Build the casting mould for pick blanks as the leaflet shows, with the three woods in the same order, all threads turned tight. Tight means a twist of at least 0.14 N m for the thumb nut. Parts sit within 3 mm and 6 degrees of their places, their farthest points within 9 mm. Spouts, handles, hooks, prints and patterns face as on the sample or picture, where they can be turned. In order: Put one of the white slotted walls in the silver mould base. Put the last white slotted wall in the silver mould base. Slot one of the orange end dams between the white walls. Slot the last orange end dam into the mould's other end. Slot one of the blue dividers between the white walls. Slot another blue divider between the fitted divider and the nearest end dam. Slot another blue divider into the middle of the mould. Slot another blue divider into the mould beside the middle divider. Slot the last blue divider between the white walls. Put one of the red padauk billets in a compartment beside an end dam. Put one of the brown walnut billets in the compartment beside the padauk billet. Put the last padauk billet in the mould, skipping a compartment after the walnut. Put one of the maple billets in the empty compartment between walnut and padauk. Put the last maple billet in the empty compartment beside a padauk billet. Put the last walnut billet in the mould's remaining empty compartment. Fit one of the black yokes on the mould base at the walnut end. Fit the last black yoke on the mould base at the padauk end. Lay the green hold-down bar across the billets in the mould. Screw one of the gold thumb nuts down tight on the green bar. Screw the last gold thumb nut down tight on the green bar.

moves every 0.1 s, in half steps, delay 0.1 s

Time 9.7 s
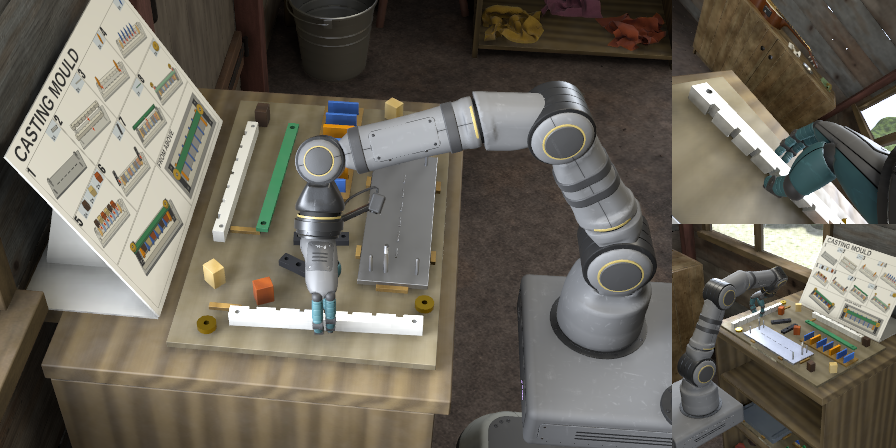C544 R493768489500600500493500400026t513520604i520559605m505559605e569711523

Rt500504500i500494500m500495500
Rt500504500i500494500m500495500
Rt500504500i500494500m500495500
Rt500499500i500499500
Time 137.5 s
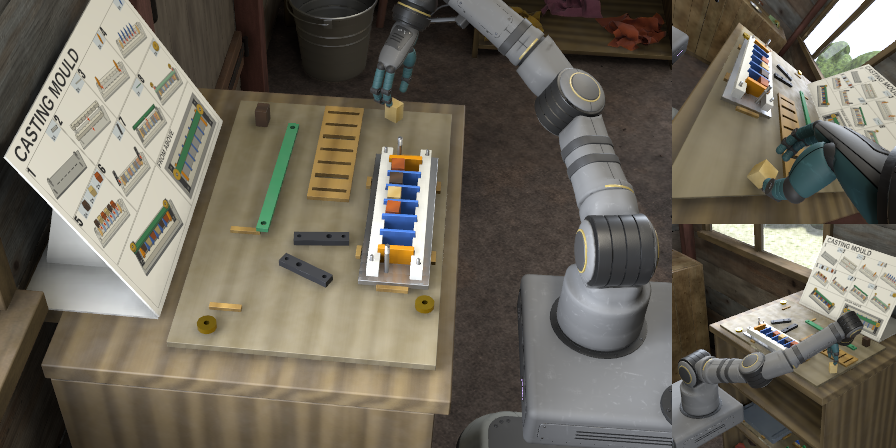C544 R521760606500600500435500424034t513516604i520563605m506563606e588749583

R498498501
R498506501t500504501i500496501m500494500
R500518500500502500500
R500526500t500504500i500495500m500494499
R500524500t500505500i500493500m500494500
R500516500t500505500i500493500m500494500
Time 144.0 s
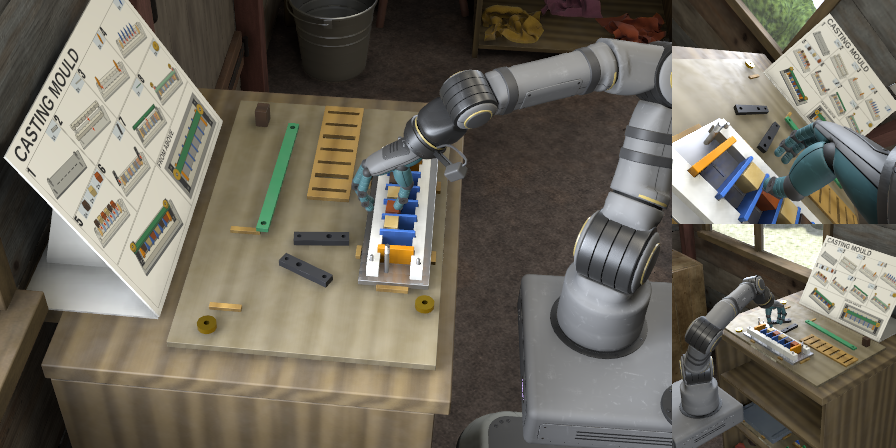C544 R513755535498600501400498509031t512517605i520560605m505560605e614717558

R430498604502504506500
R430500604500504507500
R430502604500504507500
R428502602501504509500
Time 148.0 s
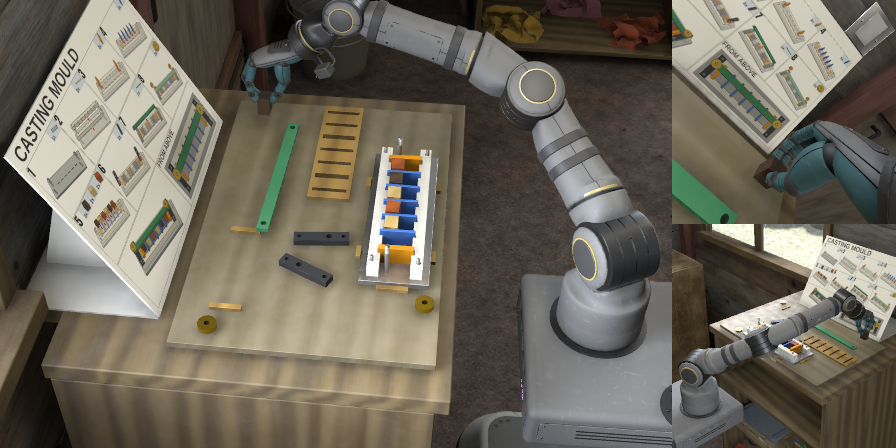C544 R467756600483598503403483517015t513524604i521552605m506553605e571736571

R564470398500498500500e597438486
R570492389500498500500
R572500388500496500500
R572500385
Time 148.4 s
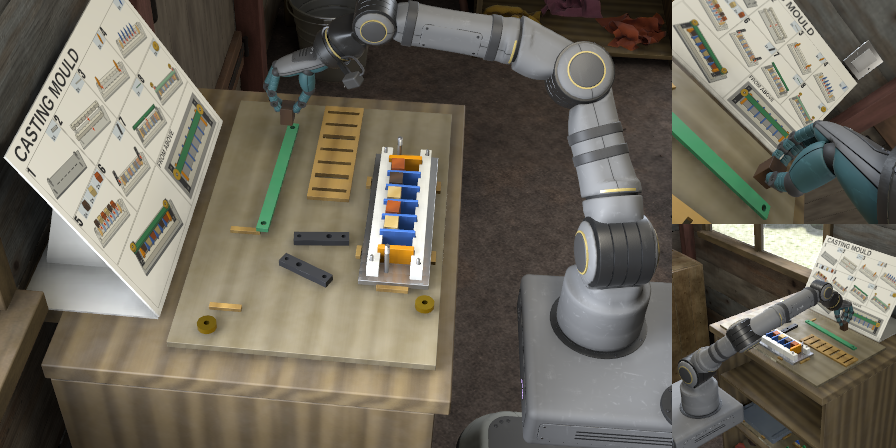C544 R478750582482598503403482515015t513524604i521552605m506553605e586725568

R572500385e583458457
R572502385499498498500
R571502386499496498500
R571500386
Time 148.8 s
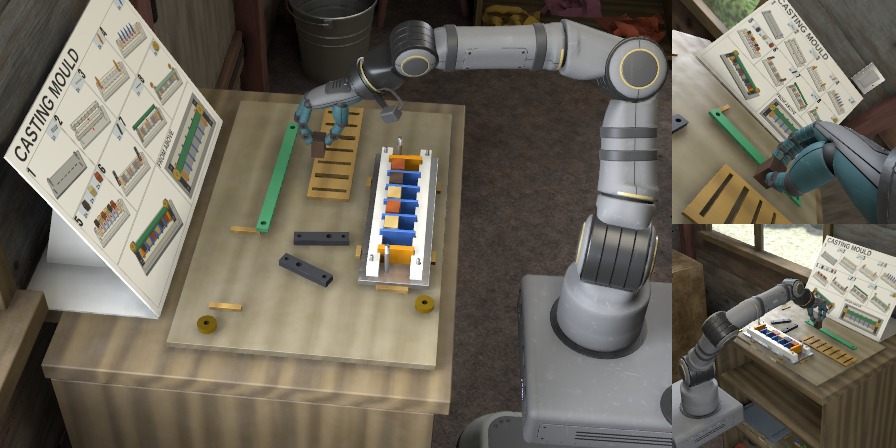C544 R491750562482598503403482514015t513524604i521552605m506553605e602716561

R571498386t503517495
R571498386497498500500
R571498386497496500500
R569498388e541514505
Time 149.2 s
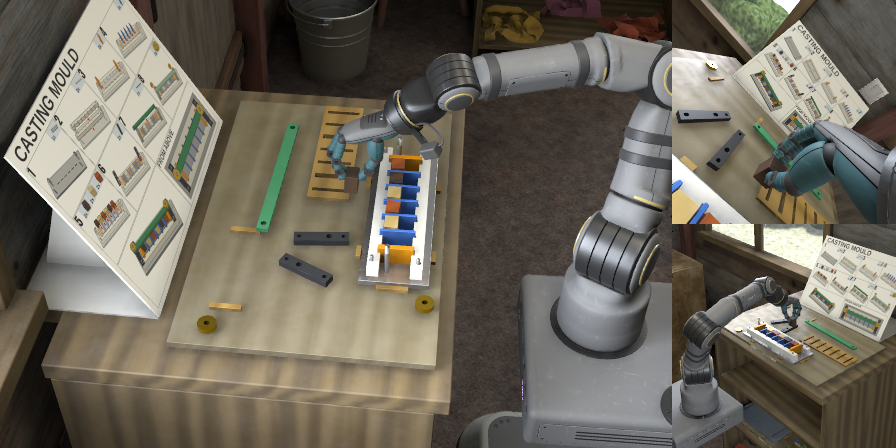C544 R504751541483598503402483513015t513524605i521552605m506553605e614714555

R566498394500496500500e525522521
R553508417e508524534
R536516444e494524536
R516516471e492514526
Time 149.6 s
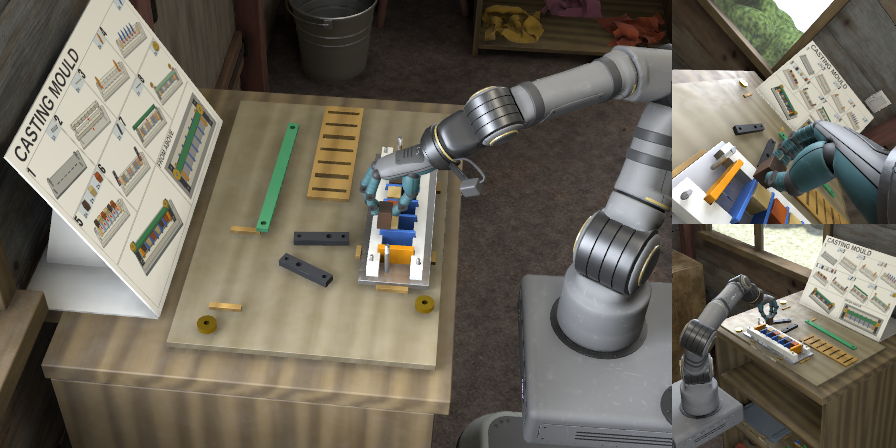C544 R515752524483598503402482511015t514524605i521552605m506553605e619718557

hold
hold
hold
hold
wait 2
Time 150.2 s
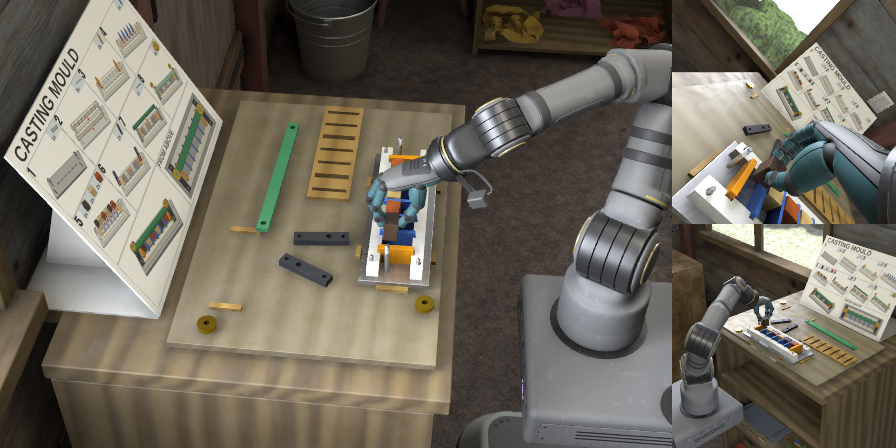C544 R517753522483598502402482511015t514524605i521552605m506553605e618719560

R497506500499500496500
R497512500497502492500e483500507
R496518501e482504513
R496522501e486506515
R497530500
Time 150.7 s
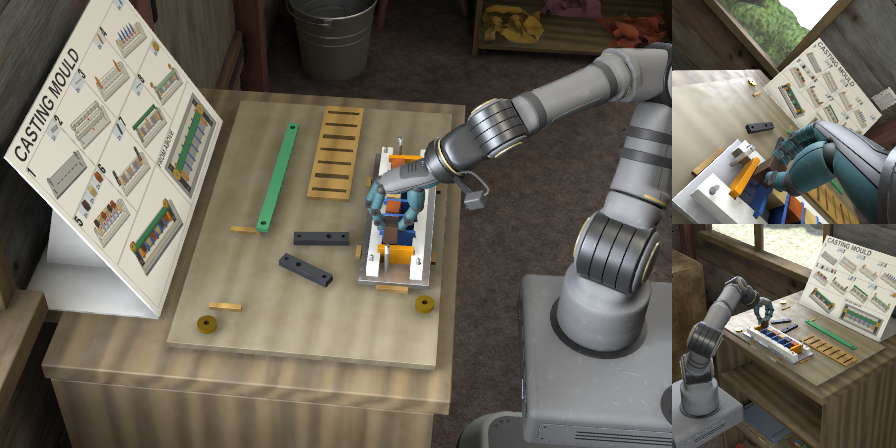C544 R516755522486599501402486512015t514524605i521552605m506553605e616719561

R497536500
R497532500
R498526501
R498514501
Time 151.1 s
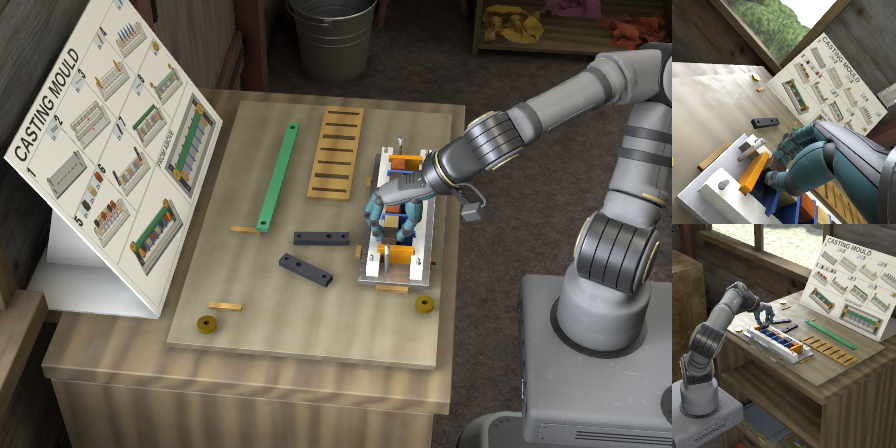C544 R516761521486599501402486512015t513524605i521552605m506553605e615720562

hold
hold
Rt502513496i498494498m499494497
R498500501t501504499i499498499m500498499
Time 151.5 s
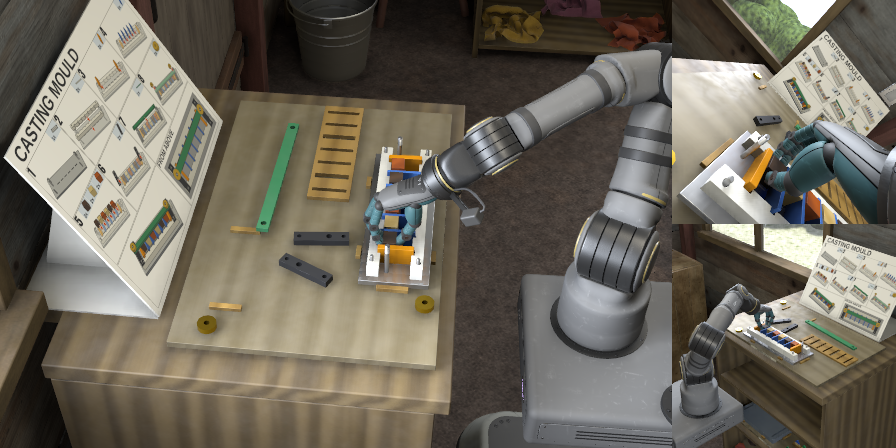C544 R516762522486599501402486512015t513524605i521552605m506553605e616720562

Rt500499500i500501500m500501500
R498496501t500499500i501501500m500501500
R497478500502498499500t500498500i501502500m500502500
R492460499502494499500t500498500i500502500m500502500
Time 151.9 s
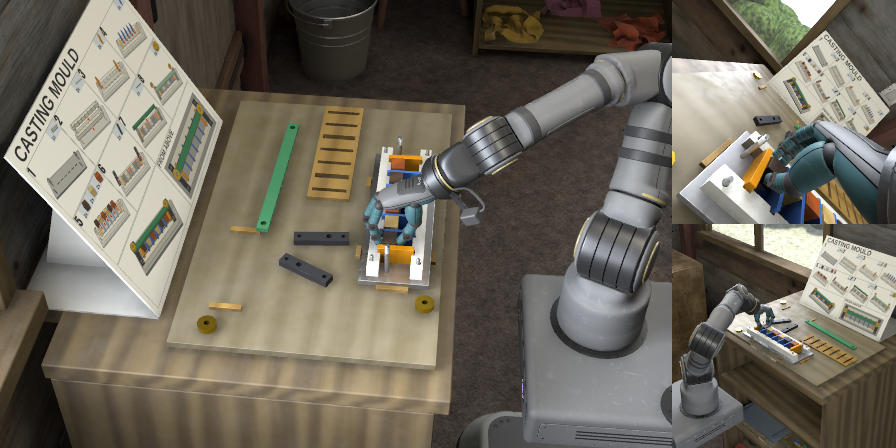C544 R516762522486599501402486512019t513522605i521554605m506554605e616720562

R480456497503482498500t500495500i500506500m500506500
R468464496504470495500t500495500i499507500m500507500
R458480493504460495500
R455490493504458495500t499498500
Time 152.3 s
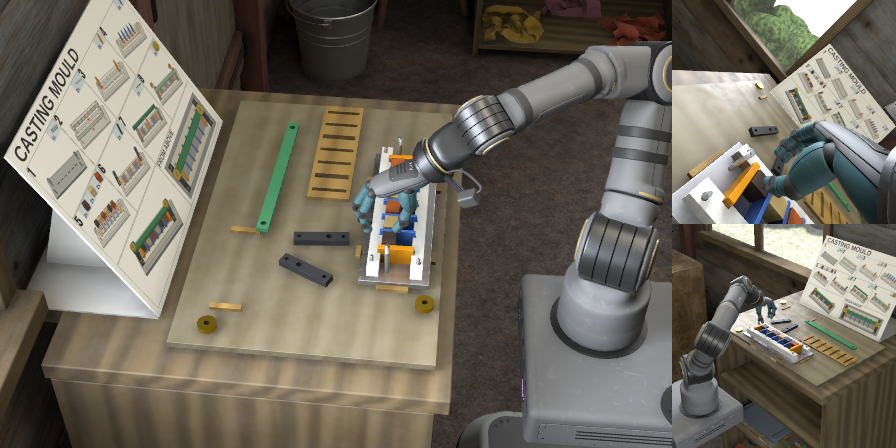C544 R512755521488599502401488499030t513518605i520560605m506560605e612720563

R457498492504456495500
R457498492504458495500
R457500492502458493500
R457500492502458493500
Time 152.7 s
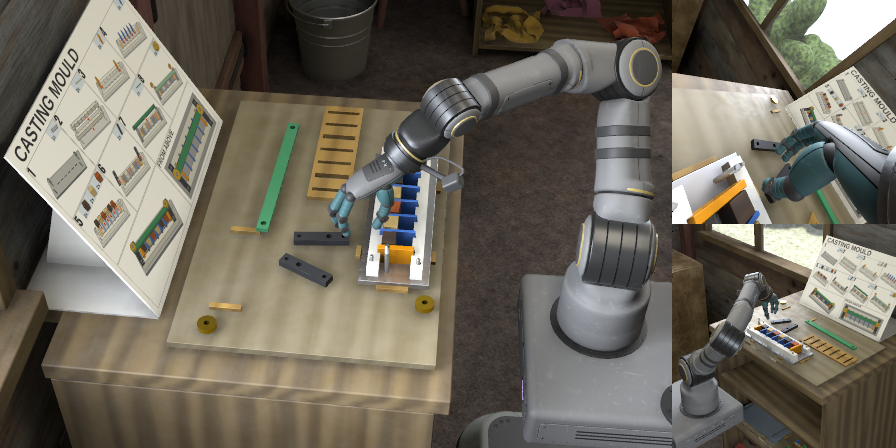C544 R505754519491600501404492473033t513517605i520562605m506562605e601722568

R457500492504456495500
R456500490502456496500
R454502491502456496500
R457502492501456494500
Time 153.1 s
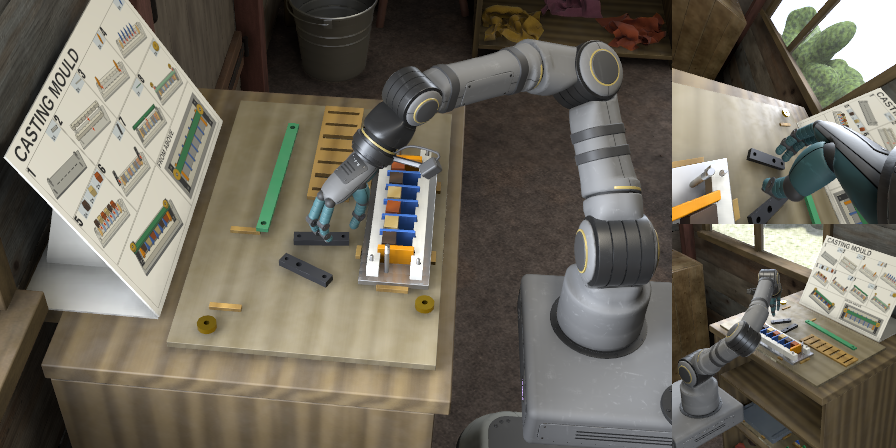C544 R497754518495600501415496448033t513517605i520562605m506562605e589726570

R457506492501458494500
R457512492501458494500
R457528492501458494500
R460542492499460496500
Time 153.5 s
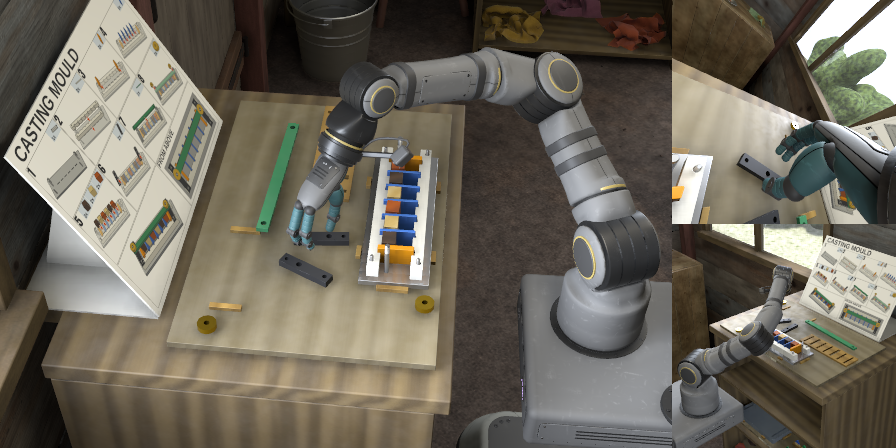C544 R490756516498600500432499427033t513517605i520562605m506562605e575732570

R471550494500470497500
R482550496500482500500
R492534499500492500500
hold
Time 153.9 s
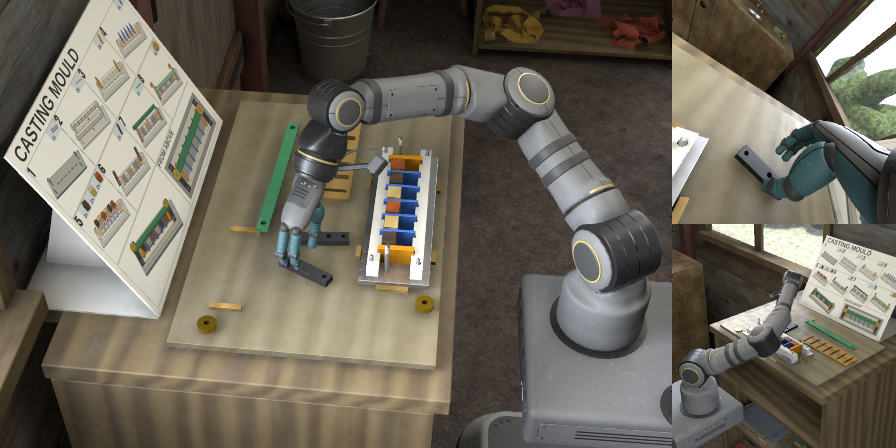C544 R485764515500600500445500416033t513517605i520562605m506562605e565738569

hold
hold
R501512502t500504500i500497500m499497500
R501526502t500506500i500495500m499495500
R501530502t500506500i500495500m500495500
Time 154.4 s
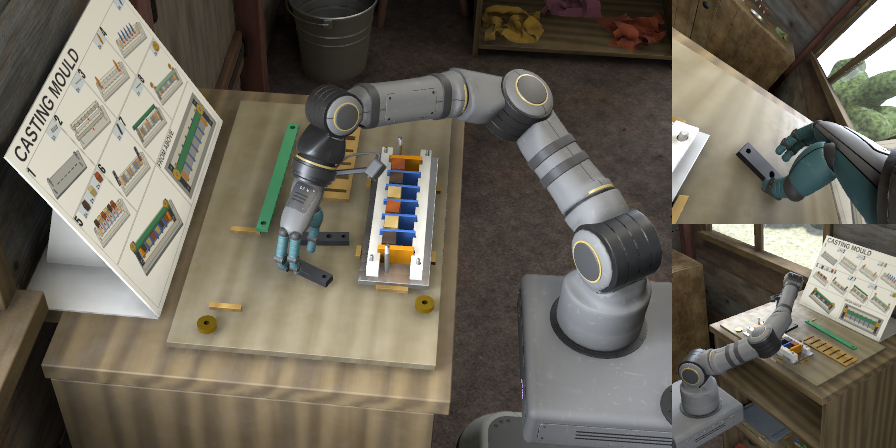C544 R484766515500600500446500416031t513517605i520561605m506561605e565739570

R500522500t500506500i500495500m500495500
Rt500505500i500495500m500495500
Rt500504500i500495500m500495500
Rt500505500i500494500m500495500
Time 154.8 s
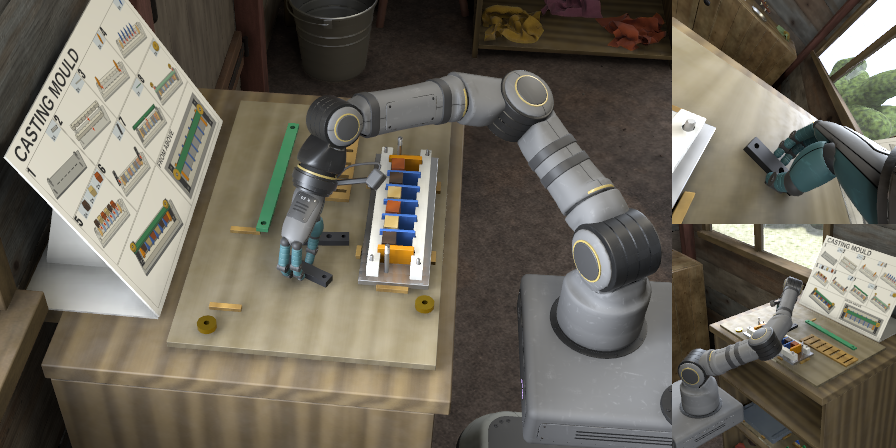C544 R485770515500600500446500416018t513525605i520555605m505555605e566741571

Rt500504499i500498499m500499499
Rt501510497i499497499m500497498
Rt502517494i499494498m500494497
Rt502517494i499492497m499492497
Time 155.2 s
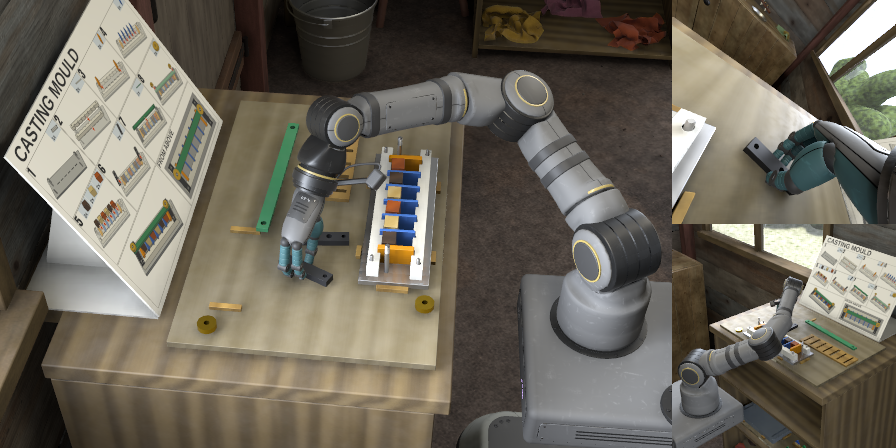C544 R485770515500600500446500416015t513526605i520553606m505553605e566741571

Ri499490497m499491497
R498496501
R498492501i498491497
R500474500
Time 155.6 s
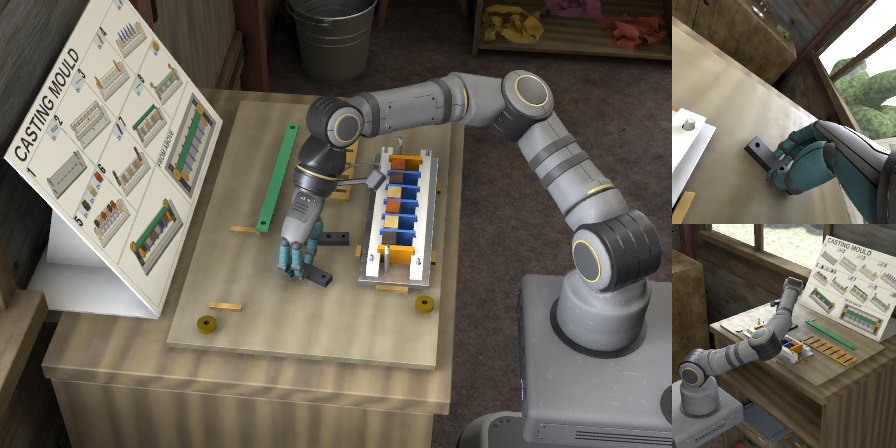C544 R485770515500600500446500416013t513527604i521553605m505553605e566741571

R503454500e496490491
R514428499500496500500e498482487
R528412497500488500500e501478484
R554416493500478500500e511480495
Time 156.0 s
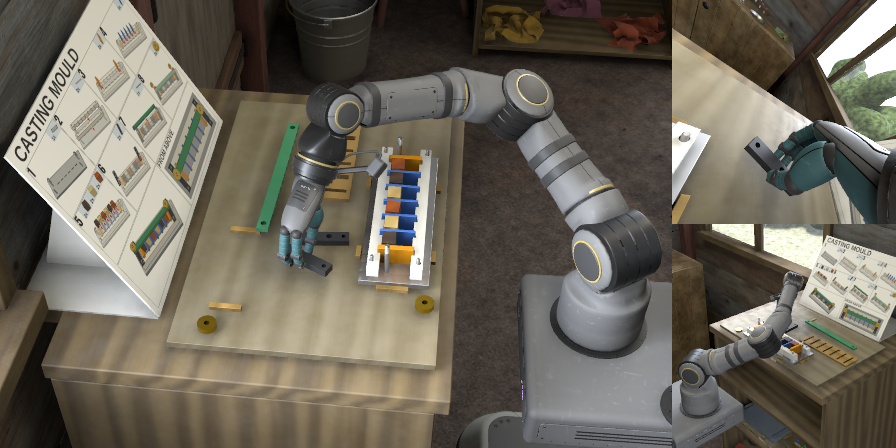C544 R485763515500600500446500416013t513527604i520553605m505552605e565739569

R577434491502468499500
R593460492500462500500
R599480492500458500500
R599494492499458498500
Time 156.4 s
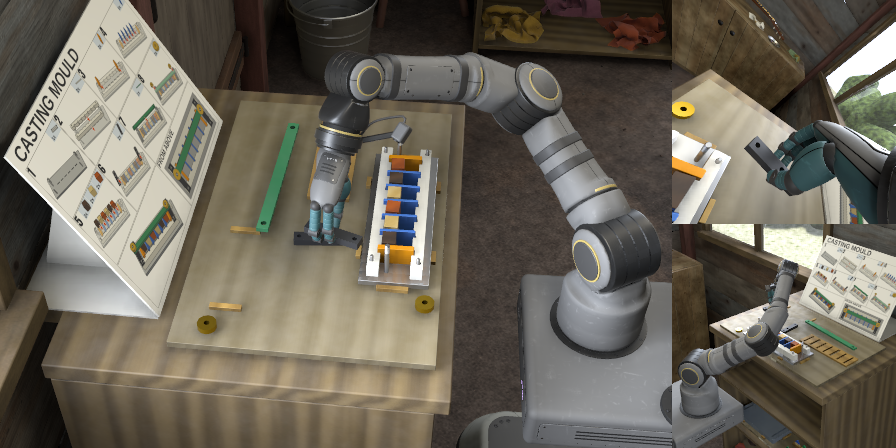C544 R497750514500600500461500408013t513527604i520553605m505552605e569736570

R593502492500460497500
R572512494500468497500
R548522495499478498500e511526519
R525520497e504520512
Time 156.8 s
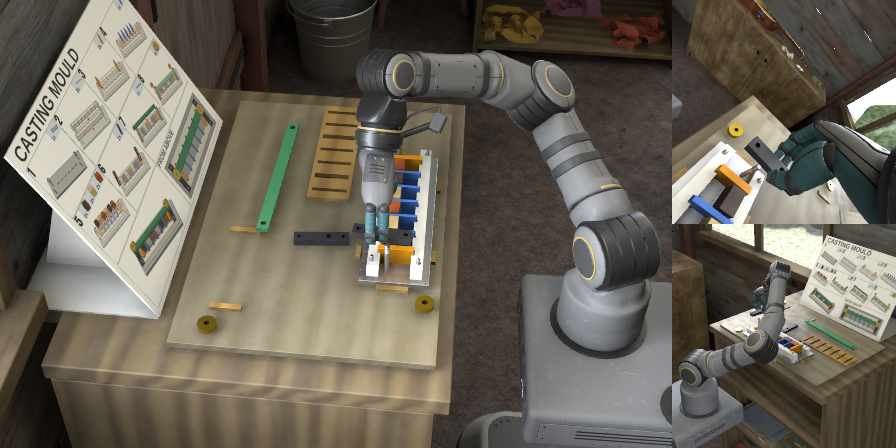C544 R513750512500600500484500401013t513527604i520553605m505552605e574739575

Re500512507
hold
R500500500502500499500
hold
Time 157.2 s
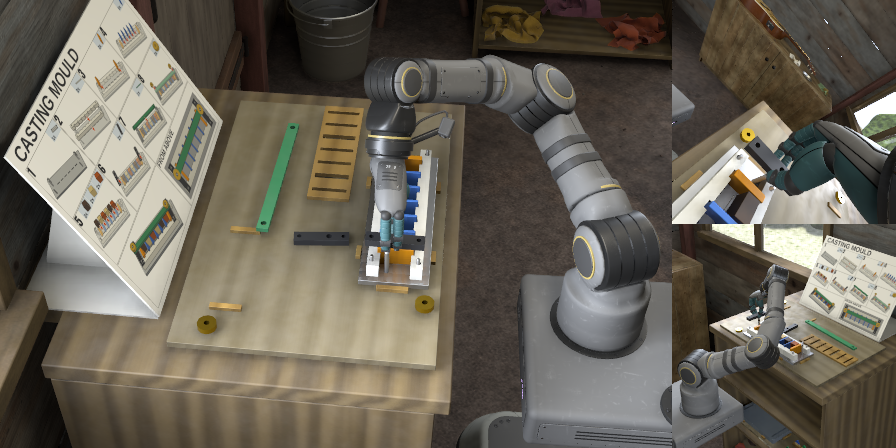C544 R517753512500600500489500401013t513527604i520553605m505552605e575742576

hold
Rt501517494
hold
hold
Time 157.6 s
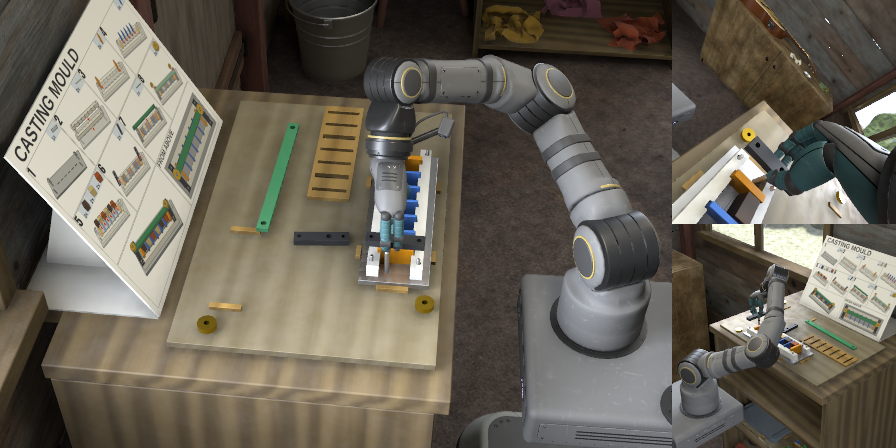C544 R517753512500600500489500401013t513527604i520553605m505552605e575741576

R498502501497496500500
R500506503494492499500
R500512503
R500512503
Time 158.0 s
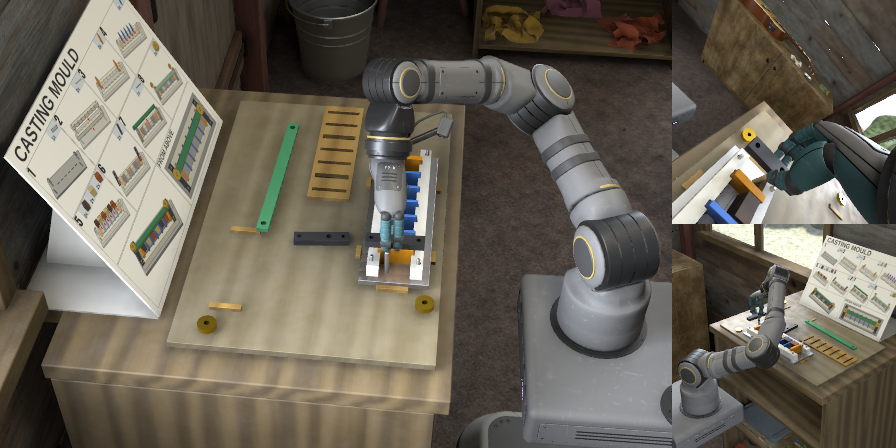C544 R517753512501600499491499400013t513527604i520553605m505553605e574742576

R500510500498500501500
R500504500
hold
hold
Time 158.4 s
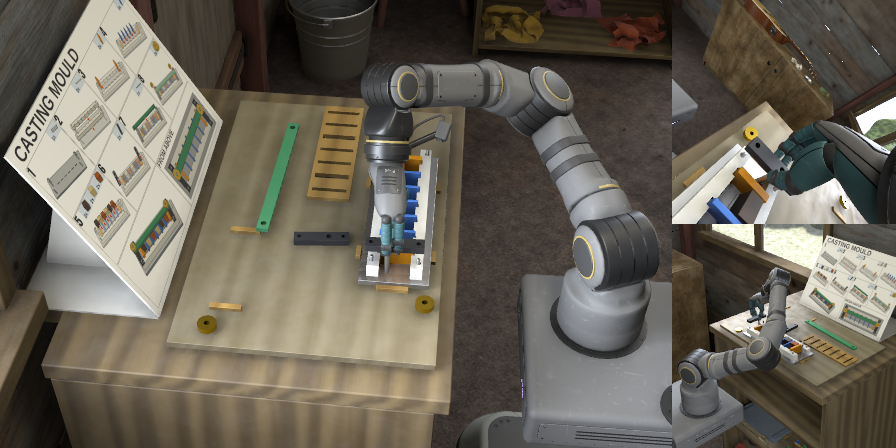C544 R517755512500600497492497400013t513527604i520553605m505553605e574744577

R498510501500500497500
R500522500499498496500
R500528500
R500526500498498497500
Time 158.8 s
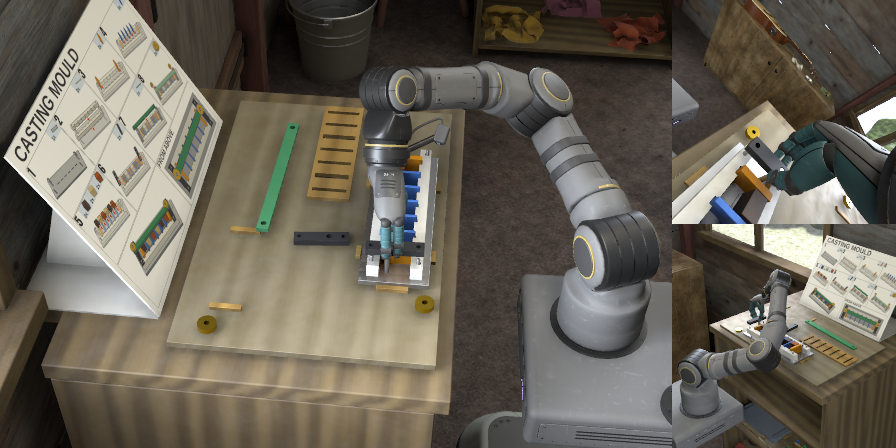C544 R517757512502600497493497400013t513527604i520553605m505553605e574744578

R498522501
R497520500
hold
Rt500515495m500492496
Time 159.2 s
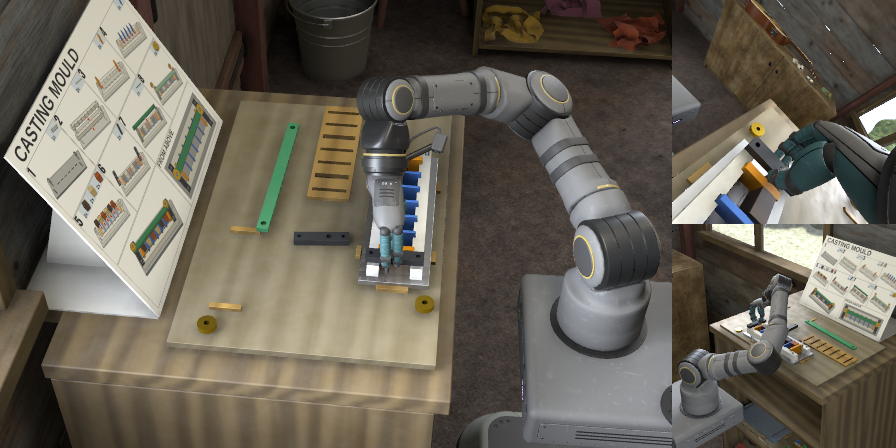C544 R517761512503600496493496400013t513527604i520553605m505553605e574746578

hold
hold
R500504500t500508498i500495499m500496499
R500500500t500501500i500500501m500500501
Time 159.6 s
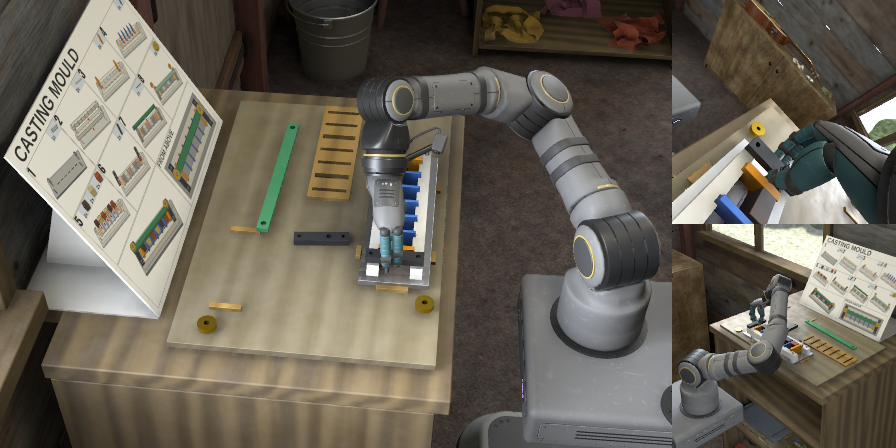C544 R517761512503600496493497400013t513527604i520553605m505553605e574746578

Rt500499500i500501500m500501500
R498496501500500500500t500498500i500501500m500501500
R498476501t500497500i500502499m500502499
R494454505t500496500i500503499m500503499
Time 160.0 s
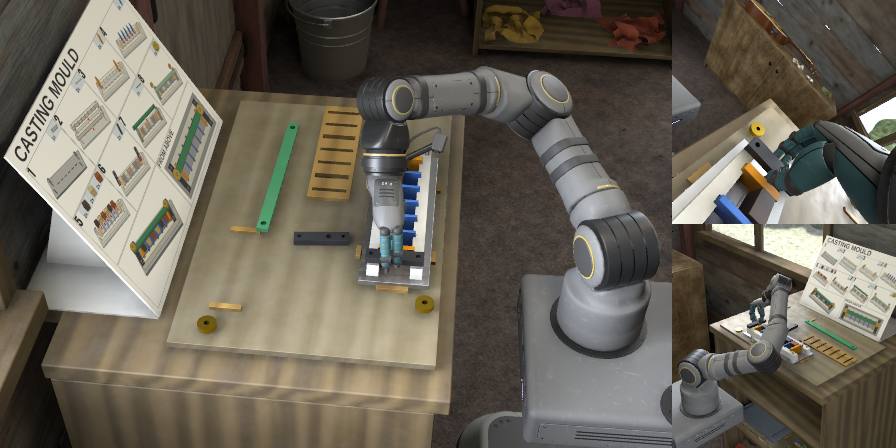C544 R517760512503600497493497400016t513526604i520555606m505555606e574746578

R469444522501498502500t500491500i500508500m500508500
R440452546502496503500i500506500m500506500
R412474567504494502500t500495500e444494464
R402496576504494502500e437504462
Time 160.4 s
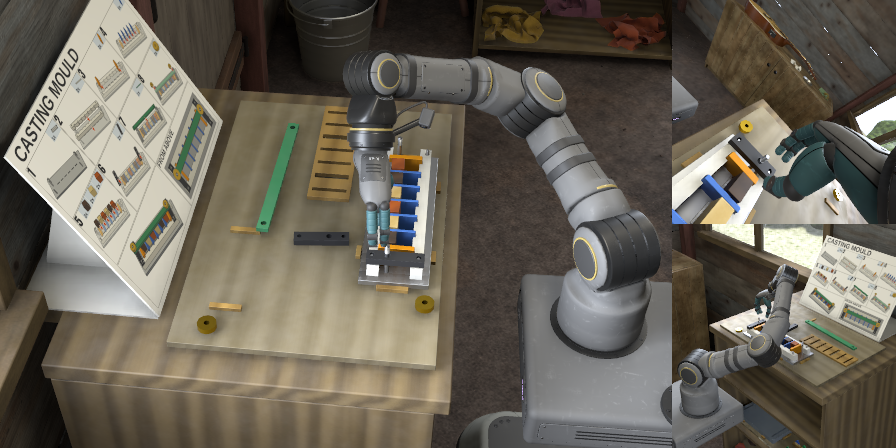C544 R510752517502600497494497400031t513518604i520562605m505561605e571742575

R407534573505494504500
R422562562505494504500
R448574541
R473568520
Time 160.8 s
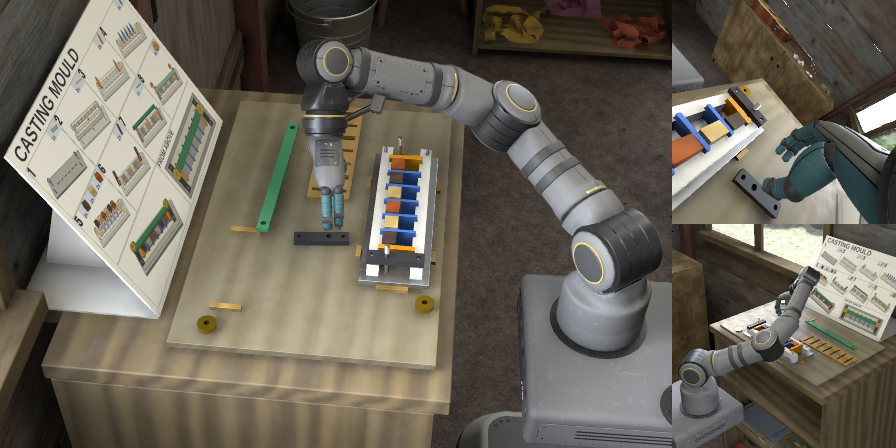C544 R494758529501600500498500400032t513517604i520562605m505562605e561744570

R490544507
hold
hold
hold
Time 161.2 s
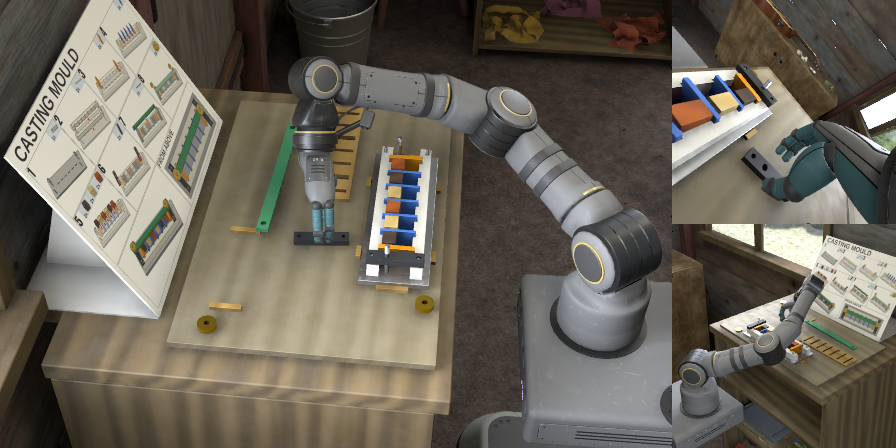C544 R492765531500600500499500400032t513517604i520562605m505562605e560748571

R500514500t500503500i500497500m500497500
R500526500t500505500i500495500m500495500
R500530500i500495500
R500520500t500504500i500495500m500495500
R500512500t500504500i500495500m500495500
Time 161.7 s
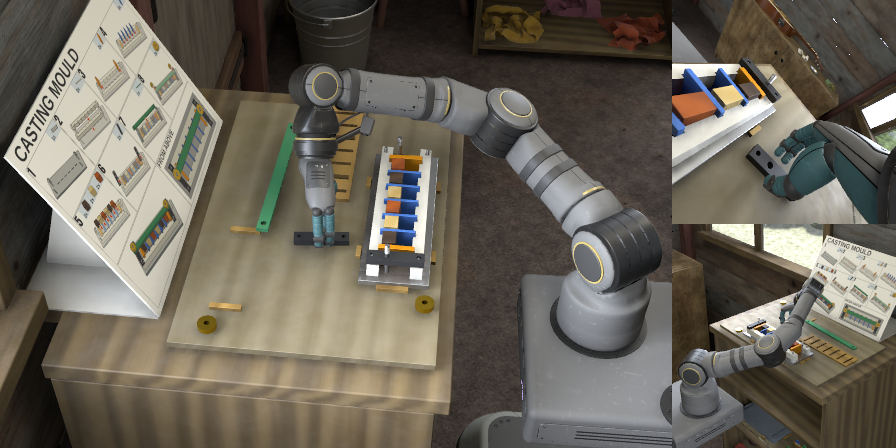C544 R492769531500600500499500400024t513521604i520558605m505557605e561749572

Ri500495500m500495500
Rt500504500i500495500m500495500
Rt500499500i500495500m500499500
Rt500503499i500498499m500499499
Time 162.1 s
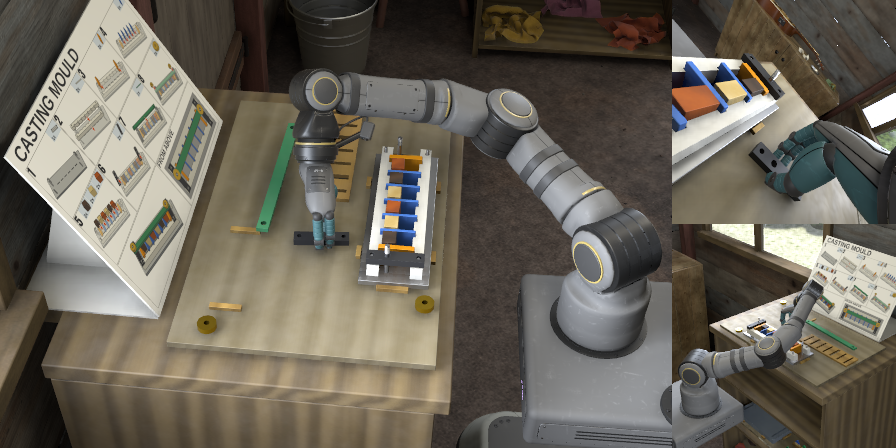C544 R492770531500600500499500400016t513524605i520552606m505552605e561750572

Rt501510497i499497498m500496498
Rt501517495i499495498m500494497
R500498500i499494498m499493497
R500496500i499492498
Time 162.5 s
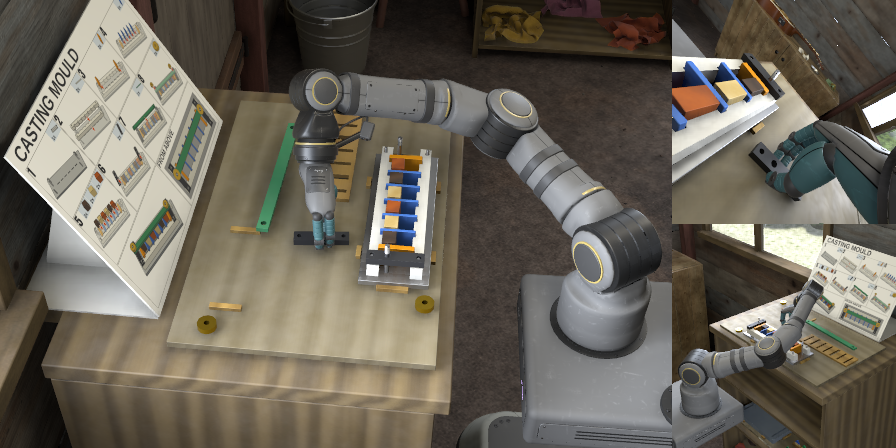C544 R492770531500600500499500400014t513525604i520552605m506552605e561750572

R500490500m499492497
R501470502500502500500e495494494
R502448503500506500500
R506426508500518500500
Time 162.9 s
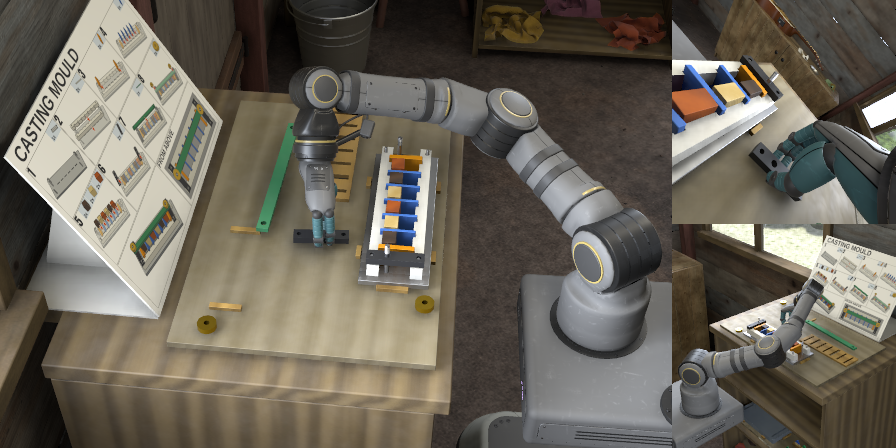C544 R492768531500600500498500400013t513525604i520551605m505551605e561750572

R509416513500530500500
R514428519500540500500
R515448521500544500500
R515466521500546500500
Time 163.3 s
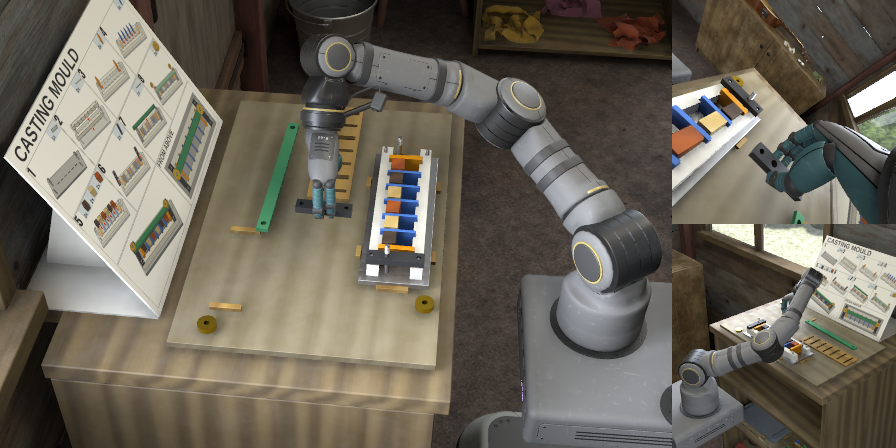C544 R494755533500600500483500401013t513525604i520551605m505551605e564743571

R515476521498546501500e552486524
R515486521498546501500
R515492521498546501500
R515496521500546500500
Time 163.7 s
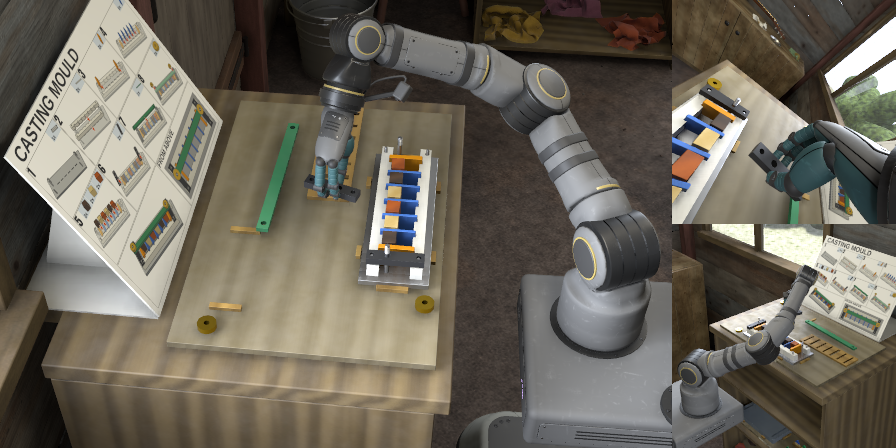C544 R497750536500600500456500410013t513525604i520551605m505551605e573740575

R515496521500546500500
R515498521500546500500
R514500522500546500500
R514500522500546500500
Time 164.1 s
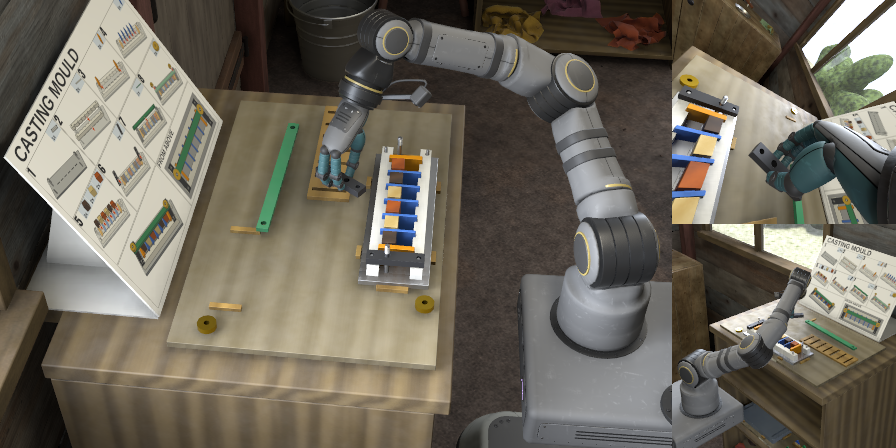C544 R499750540500600500432500427013t513525604i520551605m505551605e584736577

R514500522500546500500e551482495
R515498521500546500500e550482493
R514498519500546500500
R514498519500546500500
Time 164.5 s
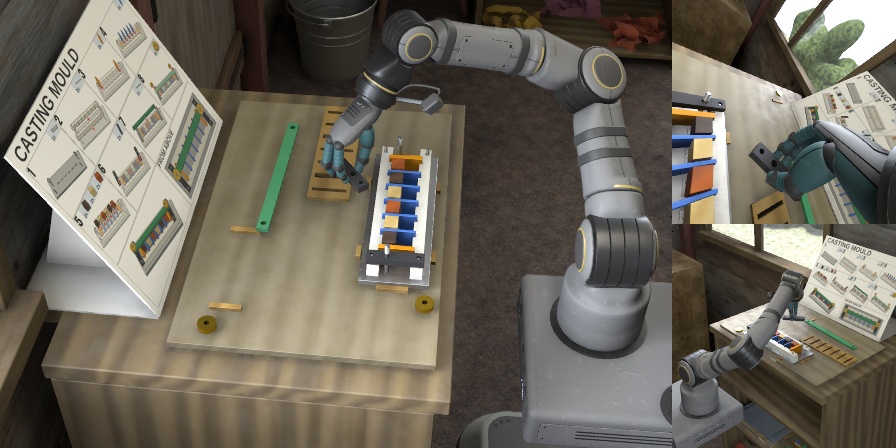C544 R502750544500600500414500449013t513525604i520551605m505551605e594733576

R515500521500546500500
R515500521500546500500
R515500521500546500500
R514500519500546500500
